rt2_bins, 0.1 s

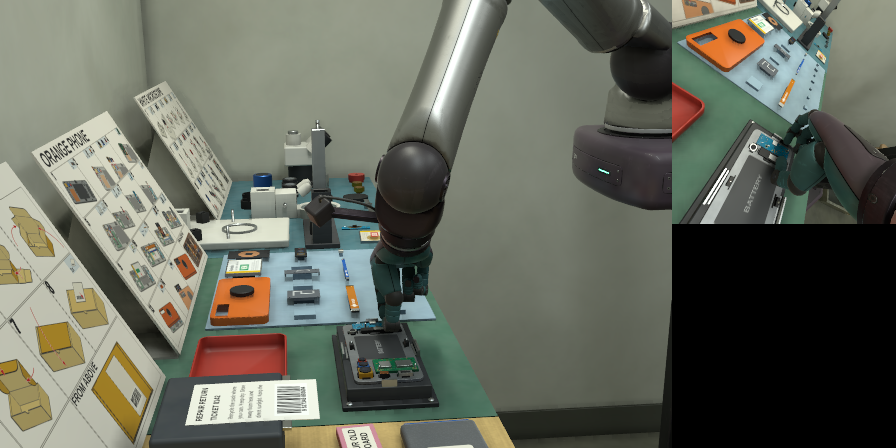R 479 222 26, 0 5 -100, 0 -100 -5, 11, tips 18 27 106, 18 64 109, 7 44 69, -10 41 61, -22 40 55. Base. Camera 589 1148 406, -5 -97 -25, -100 6 -2

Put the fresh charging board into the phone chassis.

0 128 128 130 128 128 128 224 128 128 128 128 128 128 128 128 128 128 128 128 128 128 128 128 128 128
